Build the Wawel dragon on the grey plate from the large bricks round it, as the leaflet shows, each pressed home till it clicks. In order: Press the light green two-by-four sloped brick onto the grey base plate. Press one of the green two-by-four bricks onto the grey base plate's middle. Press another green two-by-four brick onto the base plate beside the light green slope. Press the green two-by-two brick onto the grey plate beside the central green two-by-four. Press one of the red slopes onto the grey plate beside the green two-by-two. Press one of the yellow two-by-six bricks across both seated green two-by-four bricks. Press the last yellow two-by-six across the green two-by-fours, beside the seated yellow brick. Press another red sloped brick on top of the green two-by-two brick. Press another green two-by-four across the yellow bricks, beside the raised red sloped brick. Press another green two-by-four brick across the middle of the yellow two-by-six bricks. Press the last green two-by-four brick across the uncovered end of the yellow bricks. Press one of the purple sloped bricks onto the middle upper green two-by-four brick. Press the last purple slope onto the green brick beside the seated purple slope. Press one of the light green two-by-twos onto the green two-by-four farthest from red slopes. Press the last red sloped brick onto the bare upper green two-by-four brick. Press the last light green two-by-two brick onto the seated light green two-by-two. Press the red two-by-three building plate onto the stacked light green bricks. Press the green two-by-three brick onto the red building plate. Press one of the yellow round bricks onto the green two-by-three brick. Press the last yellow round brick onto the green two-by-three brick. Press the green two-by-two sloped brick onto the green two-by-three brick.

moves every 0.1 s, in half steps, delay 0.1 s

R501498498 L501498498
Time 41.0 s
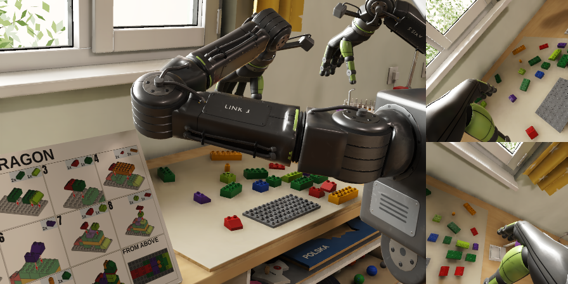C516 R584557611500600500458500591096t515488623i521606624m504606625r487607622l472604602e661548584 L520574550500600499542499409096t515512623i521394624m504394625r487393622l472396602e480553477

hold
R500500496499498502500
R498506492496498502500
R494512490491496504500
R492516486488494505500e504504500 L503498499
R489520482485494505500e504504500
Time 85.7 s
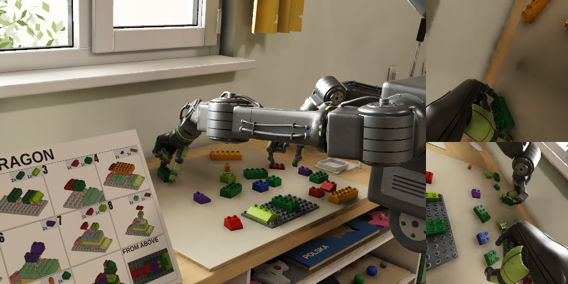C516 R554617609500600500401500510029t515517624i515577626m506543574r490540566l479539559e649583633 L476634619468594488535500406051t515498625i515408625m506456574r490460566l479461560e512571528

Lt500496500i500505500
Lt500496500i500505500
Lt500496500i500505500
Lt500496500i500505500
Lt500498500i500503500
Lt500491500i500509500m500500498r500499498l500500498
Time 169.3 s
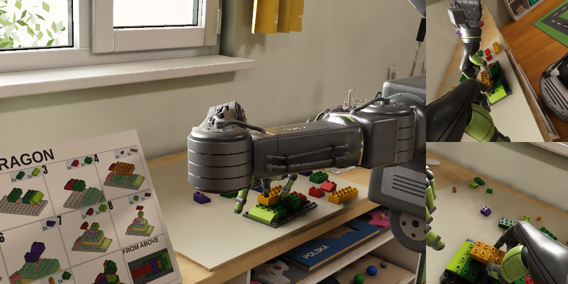C516 R543624571476594475423497564016t515525624i515566626m506545563r490543556l478542551e623584626 L528617535500600500442500418071t515512623i515395624m507456574r490460566l478461560e505563443

Ri502486496
Rt501513497i501487497
hold
hold
Rt501513497
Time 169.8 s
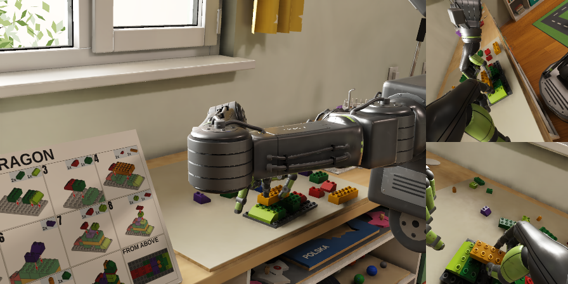C516 R543624571476594475423497564016t515524624i515566626m506545563r490543556l478542551e623584626 L528617535500600500442500418071t515512623i515395624m507456574r490460566l478461560e505563443

Ri502487496
Rt501512497
hold
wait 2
Ri502489497
hold
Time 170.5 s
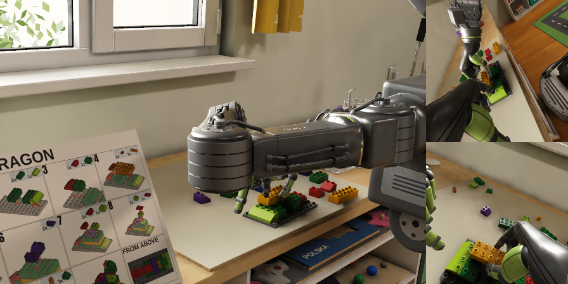C516 R543624571476594475423497564016t515524624i515565625m506545563r490543556l478542551e623584626 L528617535500600500442500418071t515512623i515395624m507456574r490460566l478461560e505563443

hold
hold
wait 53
R502498499502502499500
R502498499502504499500
R502498499500504497500
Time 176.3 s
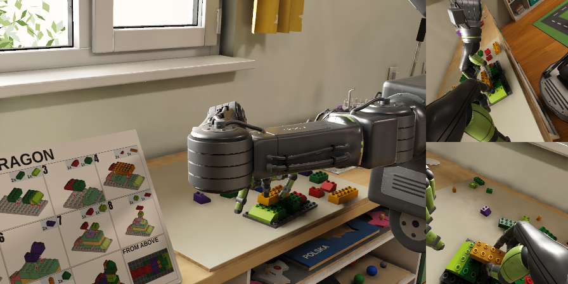C516 R543624571477594476423497564016t515524624i515566625m506545563r490543556l478542551e623584626 L528617535500600500442500418071t515512623i515395624m507456574r490460566l478461560e505563443

R501500502
R501500502
R503500500
R503502500
hold
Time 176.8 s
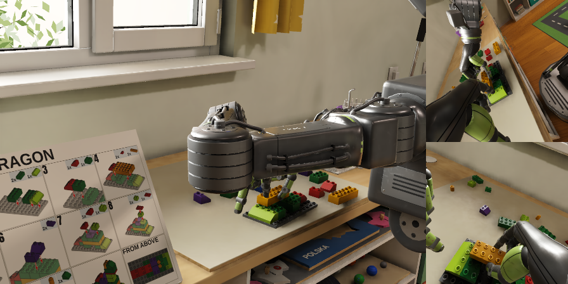C516 R543624571477595476424498566016t515524624i515566625m506545563r490543556l478542551e622584626 L528617535500600500442500418071t515512623i515395624m507456574r490460566l478461560e505563443

R503502500
R503504500
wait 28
R503500500t501510498i501490497
R503498500t500504499i500496499
R502488499t500499500i500501500
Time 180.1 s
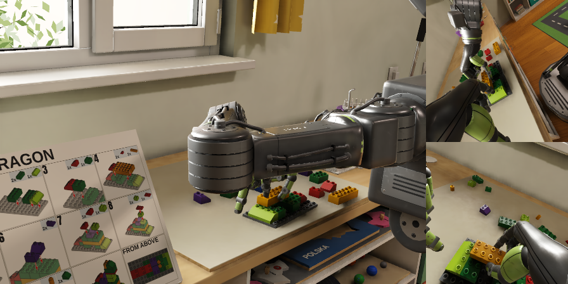C516 R543625571477594476424498565016t515524624i515566625m506545563r490543556l478542551e622585626 L528617535500600500442500418071t515512623i515395624m507456574r490460566l478461560e505563443

R503476500t500497500i500503500
R503466497495498497500t500496500i500504500e495474507
R506466498494496490500t500491500i500511500m500499504r500499504l500498503
R508474493501496483500t500494500i500509500m500499506r500499503l500499503
R511486485510498475500t500497500i500506500m500500506r500498507l501498506
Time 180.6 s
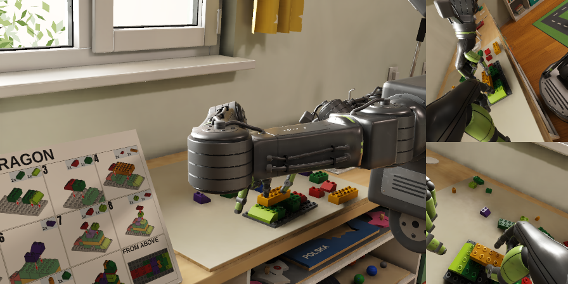C516 R544619570483595474423504564027t515517624i515574626m506544565r490542558l478541552e619579626 L528617535500600500442500418071t515512623i515395624m507456574r490460566l478461560e505563443

R513492481513498473500i500501500m500500506r500499504l501499503
R514492483515498471500m500500505r500500504 L502498499
R514492483515498471500m500499504r500500502l500500502
R514496483515498474500r500500502
R511506491510498484500m500500501r500500502
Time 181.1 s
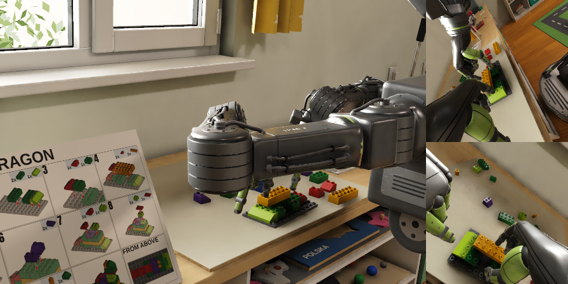C516 R548617567505599485425514564030t515516624i515577626m506544573r490541563l478540556e608573621 L528617535500600500442500418071t515512623i515395624m507456574r490460566l478461560e505563443

R506518498m500500501r500500502l500500502
R503526500
R501530502r500499501
R504538499l501499501e503512500
R506546498i500504501e502520496
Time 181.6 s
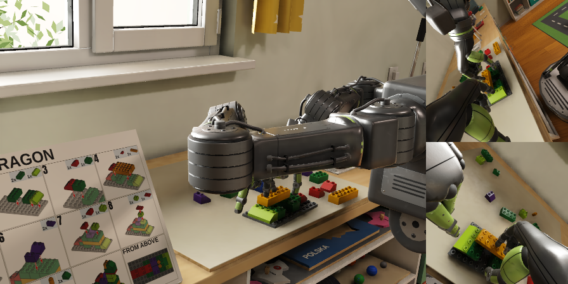C516 R548620566511599490425515564028t515516624i515574625m506543574r490541566l478540559e605573619 L528617535500600500442500419071t515512623i515395624m507456574r490460566l478461560e505563443

R509546495i501507502e502524496
R510542494e502524496
R512524492i501511503e500512497
R513506491i501513503e499502498
R510492494i501512503e498492501
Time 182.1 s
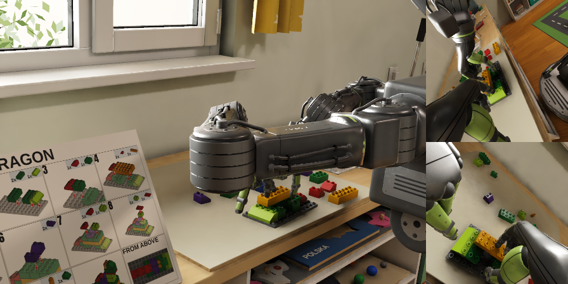C516 R548621566509599491425513565027t515516624i515574624m506543574r490540566l479539560e605573618 L528617535500600500442500419071t515512623i515395624m507456574r490460566l478461560e505563443

R506482498495500494500i501510502
R503482500
Ri500497499
R503496500i499494499
Ri499494499
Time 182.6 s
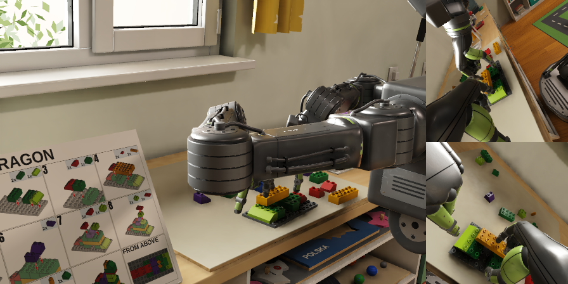C516 R549618565512599489426517565032t515516624i516584626m506543574r490540566l479539560e605571619 L528617535500600500442500418071t515512623i515395624m507456574r490460566l478461560e505564443

hold
hold
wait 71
R501504502
R498510501500502500500
R498512501
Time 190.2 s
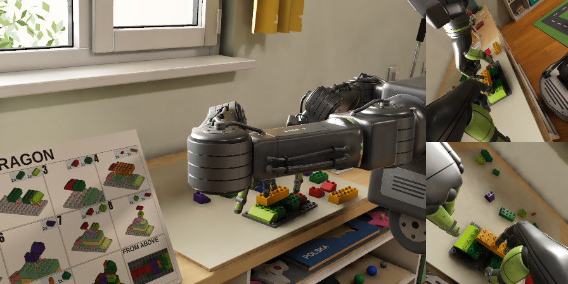C516 R549619565513599489426517565029t515516624i515578626m506543574r490540566l479539560e605571619 L528617535500600500442500418071t515512623i515395624m507456574r490460566l478461560e505564443

R500512500
R501512502
R503514500
R504514499
hold
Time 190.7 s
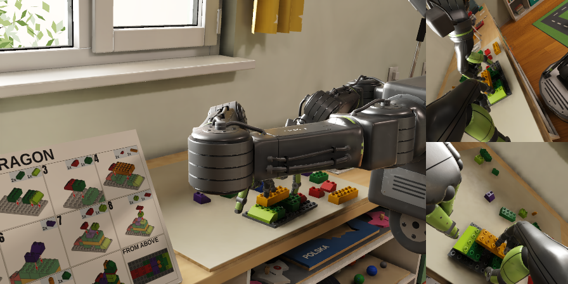C516 R548620566511599489426515566028t515516624i515575625m506543574r490540566l479539560e605573618 L528617535500600500442500419071t515512623i515395624m507456574r490460566l478461560e505564443

Ri501503501
hold
Ri501504501
hold
Ri500505501
hold
Ri500506501
hold
Ri501506501
Ri501507501
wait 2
Ri501507501
Ri501508501
hold
R504514499
R504520499
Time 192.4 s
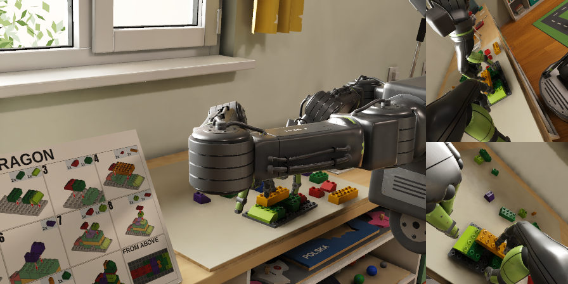C516 R548620566511599490426515566028t515516624i515576625m506543574r490540566l479539560e605573618 L528617535500600500442500419071t515512623i515395624m507456574r490460566l478461560e505564443

R504530499i500508501
R504534499i500508501
R504538499
Ri501511501
Ri501512501
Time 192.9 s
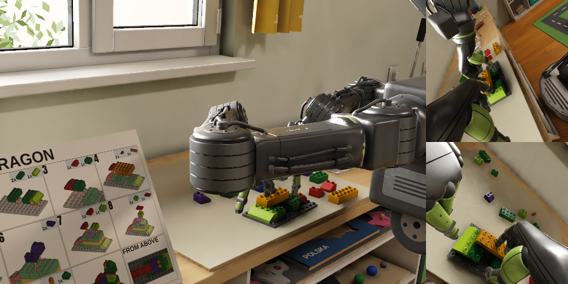C516 R548621566509599491426513566027t515516624i515574625m506543574r490540566l479539560e605574618 L529617534500600500442500419071t515512623i515395624m507456574r490460566l478461560e505564443

Ri501513501
Ri501514501
Ri502515502
Ri502516502
R506536498
Ri502517502
hold
R506536498i502518502
Ri502519501
Ri502520501
hold
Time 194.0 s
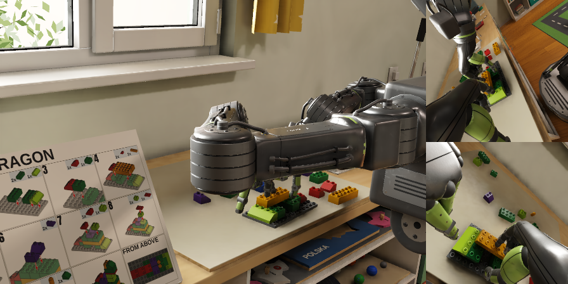C516 R548621566508599491426512566028t515516624i515575625m506543574r490540566l479539560e605574618 L529617534500600500442500419071t515512623i515395624m507456574r490460566l478461560e505564443

Ri502521501
hold
Ri502522500
hold
Ri503523500
hold
Ri503524500
R504526499
R506510498
R503494497i502523499
R503482500
R501478502i499502499
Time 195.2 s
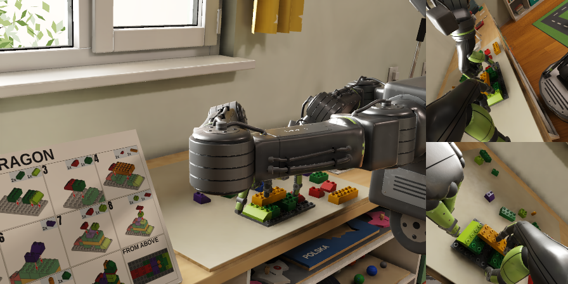C516 R549620565511599490426515565038t515516624i518596625m506543574r490540566l479539560e604573618 L528617535500600500442500418071t515512623i515395624m507456574r490460566l478461560e505564443

R504484502i498487501
Ri498481501
Ri499484500
hold
hold
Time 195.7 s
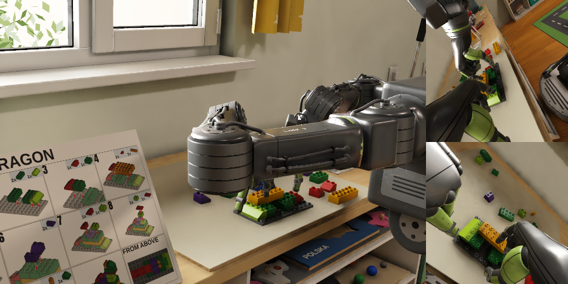C516 R549618565513599489426517565030t515516624i516579625m506543574r490540566l479539560e605572618 L528617535500600500442500419071t515512623i515395624m507456574r490460566l478461560e505564443

hold
hold
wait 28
R508488512501496502500i500499500 L516494513500502500500
R514482525500492503500t500503500i500496500l500500499 L531492526
R522482547500488503500t500499500i499500500 L548494543500504500500e475492553
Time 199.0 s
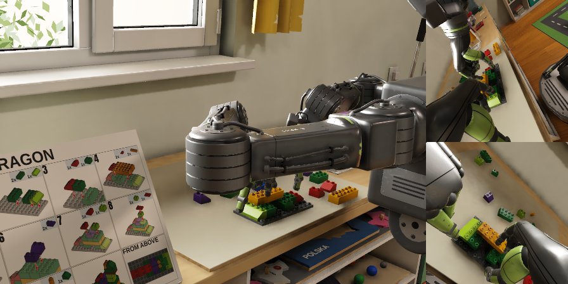C516 R550616567512599489425516564029t515516624i516578625m506543574r490540566l479539560e605571619 L530617536500600500441500419071t515512623i515395624m507456574r490460566l478461560e504564444

R530488566500482506500t500505500i500495500m500500499r500500499 L561498556501504502500e472498572
R539492588501476507500t500499500i500501500m500501500r499500500 L576502570501506502500e468504598
R545494598502472509500i500501500m500500501l500500501 L589506579500506500500e470506621
R546494603502472509500m500500501r500500501e634492543 L593508584500506500500
R547496604504472507500e637492530 L594508585500506500500
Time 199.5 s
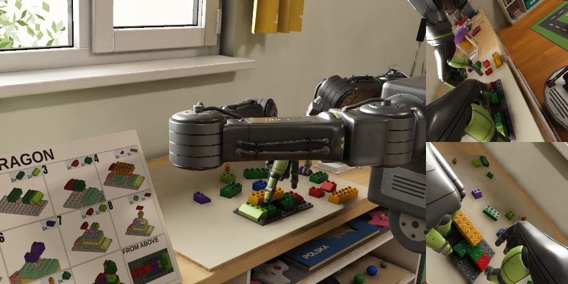C516 R558614588508599492413511548028t515517624i515576625m506544575r490540566l479539560e629570632 L548618554500600500437500422071t515512623i515395624m507456574r490460566l478461560e497564467

R547498604504470507500e635494516 L593510584500506500500
R546502603504470507500e625496504 L592512582502508499500
R545502601504472507500 L592514582503508500500
R542504595504474507500 L592514582503506500500
R536504582504476507500 L589514579500506500500
